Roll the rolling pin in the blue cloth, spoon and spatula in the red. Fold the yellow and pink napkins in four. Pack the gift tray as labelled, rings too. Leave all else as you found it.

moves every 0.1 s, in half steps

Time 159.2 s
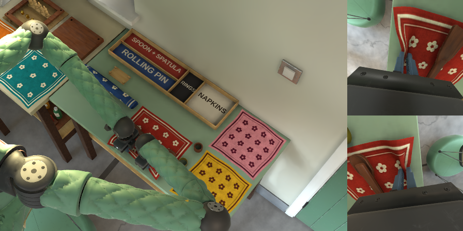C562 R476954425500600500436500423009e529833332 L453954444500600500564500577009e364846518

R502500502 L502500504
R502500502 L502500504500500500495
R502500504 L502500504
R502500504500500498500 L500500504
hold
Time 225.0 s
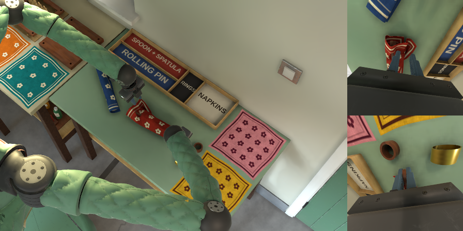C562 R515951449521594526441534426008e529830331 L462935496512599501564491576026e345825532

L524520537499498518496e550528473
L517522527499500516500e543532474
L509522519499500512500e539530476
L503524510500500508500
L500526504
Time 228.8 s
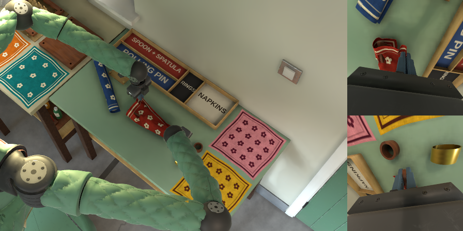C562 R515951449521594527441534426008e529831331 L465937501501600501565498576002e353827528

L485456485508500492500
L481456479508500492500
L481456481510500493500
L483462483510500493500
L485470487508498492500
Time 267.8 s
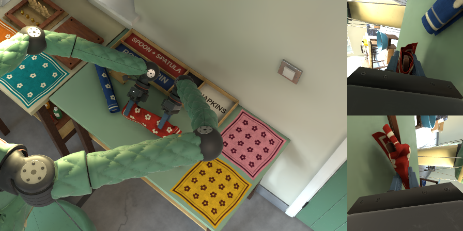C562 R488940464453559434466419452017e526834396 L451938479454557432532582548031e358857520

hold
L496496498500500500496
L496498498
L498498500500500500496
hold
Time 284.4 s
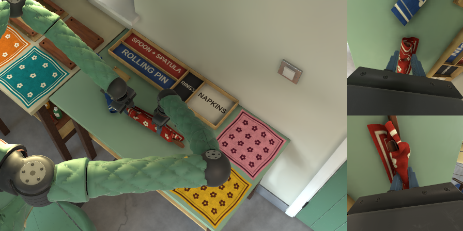C562 R488949464483596477443472423016e531831374 L454935485516598507560485579033e350811529

R496496498471500522500 L498490508486504499500
R496496498471498520500 L496490508486504499500
R496496498471498520500e489518561 L496492508486504499504
R496496498473500521500 L496494506486504499500
R498496498473500519500 L496494504488504499503e488528507
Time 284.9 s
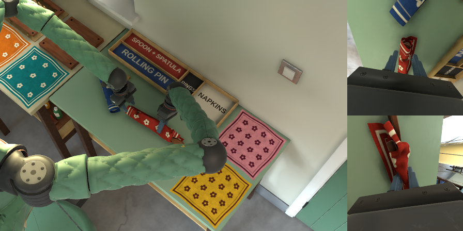C562 R488949464465581453452442435016e529834386 L454934487516598493563495578037e343817533

R496496496475500519506 L498494502490504499500
R496496496477500519500 L498496500492502500500
R498498496477500517500e483528555 L498496500
R498496498479500515500
R496496498481500513500
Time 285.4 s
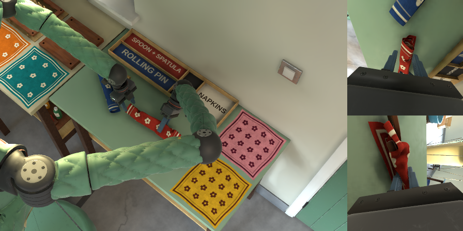C562 R488949464453562437463421450017e526839396 L454933488516598487564499577040e340818534

R496498498483500511500
hold
hold
hold
hold
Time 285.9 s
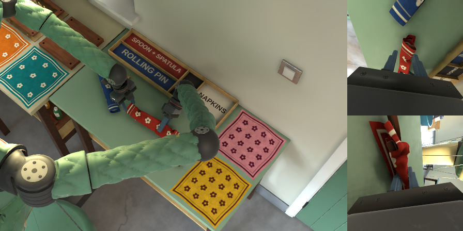C562 R488949464450555433467416456017e525842399 L454933487516598487564499577040e340818534

R498498498500500500490 L508498494502498502488
L521502489504496504477
L535504480506494506500
L543504476508492508484e570510464
L539506478508494508500e566508464
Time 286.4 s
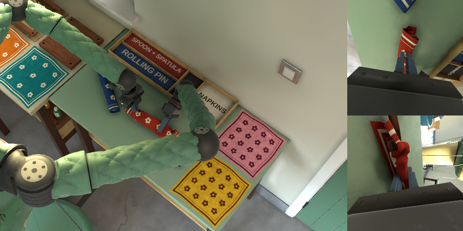C562 R488949464449554433468416456016e525842399 L462935484511599492560499580006e351819529

L529506484506494506500
R496496500 L515510489
L504514494
L502518498
L502520498
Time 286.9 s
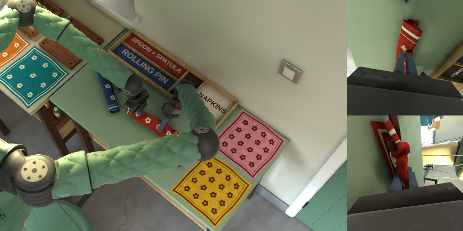C562 R488949464450554433468416456016e524842399 L466940482509599494559500581006e358821525

L500520496
R498496498500500500508 L500520496
L500516498
R496496498500498500512 L498510498
R496494500 L498504500
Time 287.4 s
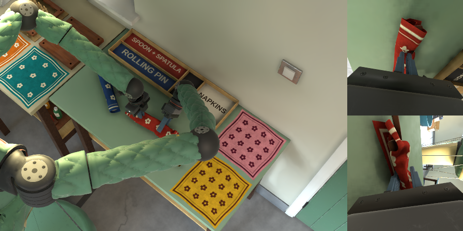C562 R487949464450554433468416456027e524842399 L466944481509599494559499581007e359825524

R498492500 L498498500500500500497
R502490502 Le508510494
R506490508e493506518
R511488515e491504526 L498498498500500500506
R515484521500500500503e488504531
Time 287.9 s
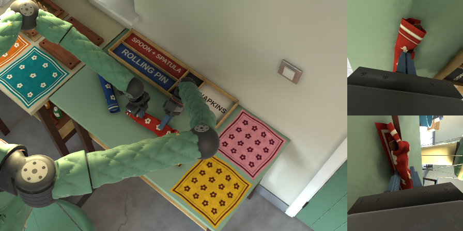C562 R490947466450554433468416456027e524841400 L467944481509599494559500581005e360824524

R517488523e488510529
R519484525e486508535
R517484521
R513482517502500498503
R511480511506500494500 L496500498
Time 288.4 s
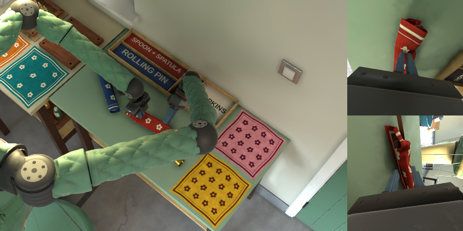C562 R495943473450555433467417455033e523840404 L467944481509599494559500581006e360824524

R512476507511500491504
R512474505515500489500 L498502500
R512472505517500487503 L498504500
R508474502515500489500 L496504498
R504482500513500491500
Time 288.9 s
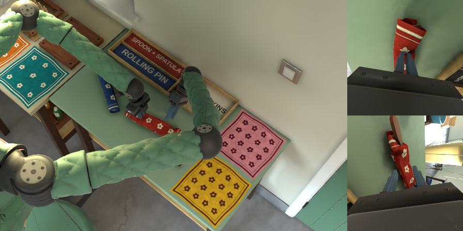C562 R498937474456568441459427445040e526834397 L466946481509599494559500581007e360825524

R502490500508500494500 L498500498500500500497
hold
hold
L498496500500500500508
hold
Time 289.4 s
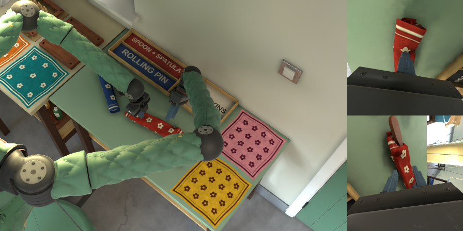C562 R498937474457570443458429443040e527833395 L467946481509599494559500581006e360825524

R498496498
L496498498
hold
hold
L498500500
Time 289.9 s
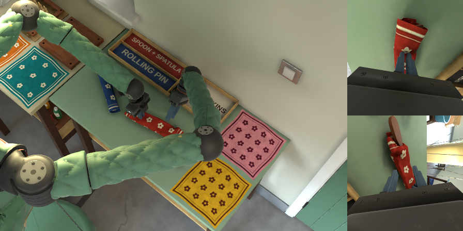C562 R498937474457570443458429443040e527833395 L467946481509599494559500581006e360825524

L498502500
L498502498
L496502498
L496502498
hold
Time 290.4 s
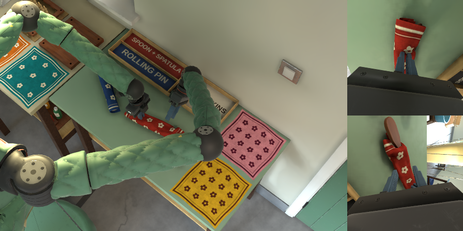C562 R498937474457570443458429443040e527833395 L466947481509599494559500581006e360826524

hold
R498496498502500498503 L498496498500500498505
R502496494508502496500e500498502 L498490500
R507494488514506497505 L496480500500500500509
R513492481520506497500 L494468500
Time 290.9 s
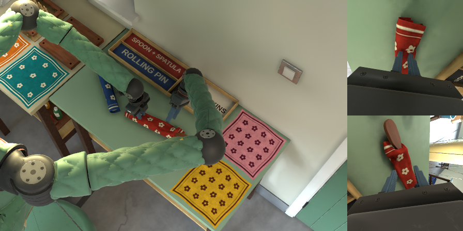C562 R500937472457575450456434439045e528831391 L466945481509599494559500581015e360825524

R521490477524506495500 L494462502500500500505
R528488469526508493500 L494462504
R532488466526508493505 L492468504500500500508
R536488462528508496500 L488476507498502496500
R538488460528508496500 L481484515494502492508
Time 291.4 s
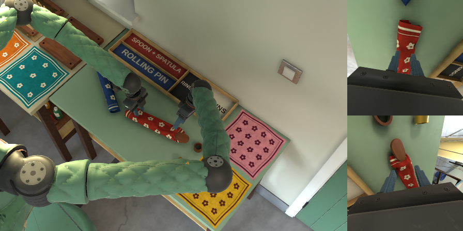C562 R509935464459587474448454428050e531829367 L464937483511599493559499580036e355820526

R540488458528508494500 L473486523491502489500e455514526
R538486460530508494505e499494418 L467486526491504487508
R536488460528508494500 L464486532491506485500
R536486464528510494500 L462488532489506485508
R530490468526508495500 L464492530489504487500
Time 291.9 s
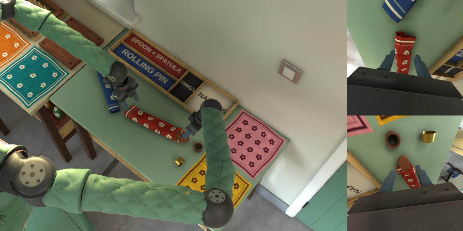C562 R520932453463593502440477423055e530828339 L455934491522596483563499578052e338822535

R526492471524506495505 L468494528489504487508
R517494481522506495500 L477496521491504489500
R511494487518506497500 L483496513492502492500
R504496492510504499500 L492496506
L496496502498500498500e504512498
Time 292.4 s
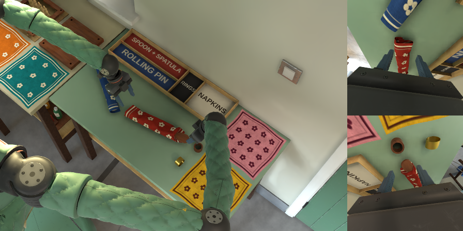C562 R524932450466592517436491423060e527828325 L451933495529593476564500577060e325828540

R498496500 L498496500e510506497
hold
hold
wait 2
R496494500
hold
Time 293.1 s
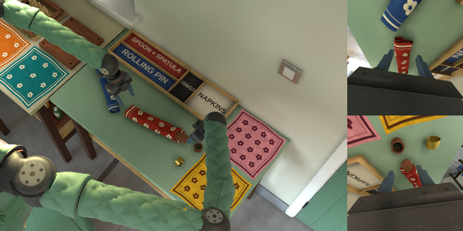C562 R524931450466592517436491423060e527828325 L451933495529593476564500577060e325827540

R496496500
hold
hold
B500499499
B500494497
B500488494
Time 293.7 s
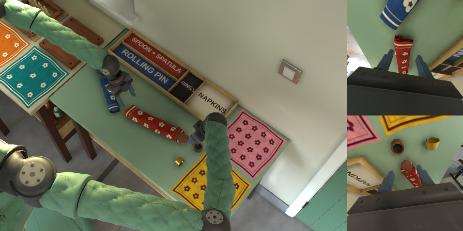C562 R525931448466592517436491424060e528828324 L453933494529593476565500576060e327827539

B500481490
B500476487
B500471484
B500465481
B500461479
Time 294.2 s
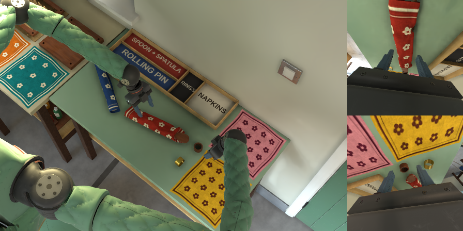C562 R545932430467592519432491428060e538828307 L475934480527593474569500572060e349827533

B499459477
B498455475
B498453476
B499454476
B500457476
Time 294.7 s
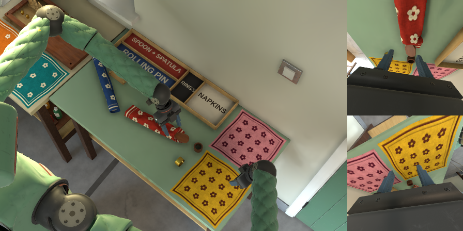C562 R570931400469592522425491434060e554828279 L506934456525593472575500566060e384828521

B500459476
B500460477
B500464480
B499468481
R496496502 B500474485
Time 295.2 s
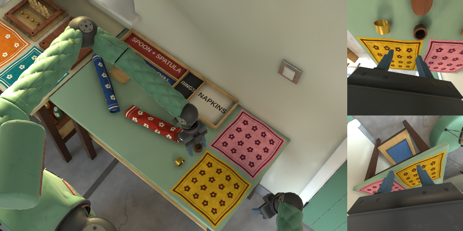C562 R590931371471592525420491440060e563828251 L530933432523593470580500560060e415827507

B500479488
B500485492
B500491495
hold
hold
